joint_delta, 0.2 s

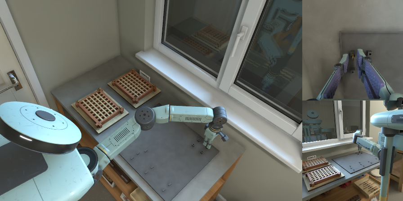R joints -14 102 96 54 77 92 43, 878 -146 61, 0 0 -100, -99 -14 0, 20. Torso joints 618. Base. Camera 141 -542 1250, 41 52 -75, 81 -58 4

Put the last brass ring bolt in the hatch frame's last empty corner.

R499499500503500498499500 B500500500
